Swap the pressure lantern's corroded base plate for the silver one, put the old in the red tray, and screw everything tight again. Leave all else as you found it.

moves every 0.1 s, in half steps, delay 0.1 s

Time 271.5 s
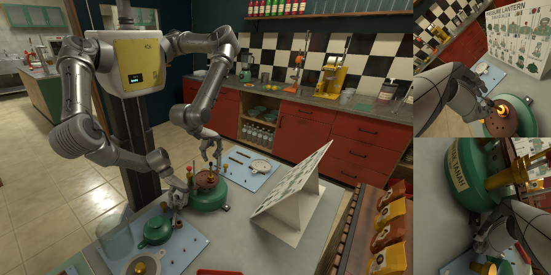C529 R467669401484589458599513489008t515530635i517561636m507547580r489543572e410563370 L505615417500600500416500445029t515473634i526427635m507427635r489456571e517511460

Rt502511499i501495500
Rt501507498i500498499
Rt502515496i501491497m500500499r500500499
Rt503522493i503484493m500500496r500500497
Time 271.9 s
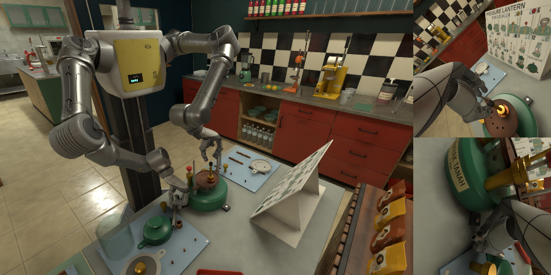C529 R467669401484589458599513489006t515530636i518558636m507547580r489543572e411563371 L505615417500600500416500445029t515473634i526427635m507427635r489456571e517511460

Rt503529490i503482491
Rt503528491i502485492m500500497r500500497
Rt503528491i500485492m500500497r500500497
Rt504526492i500483492m500500497r500500497
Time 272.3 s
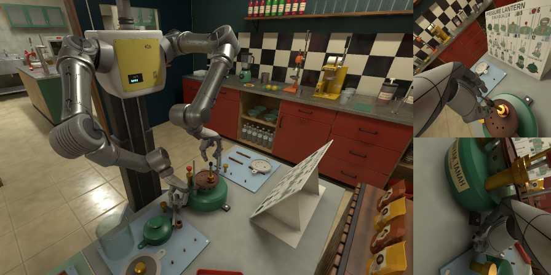C529 R467669401484589458599513489004t515532635i518557635m507547576r489543568e410563371 L504615417500600500416500445029t515473634i526427635m507427635r489456571e517511460

Rt503526492m500500497r500500497
Rt503526491m500500497r500501497
Rt503526491m500500497r500501497
Rt503526491m500500497r500501497
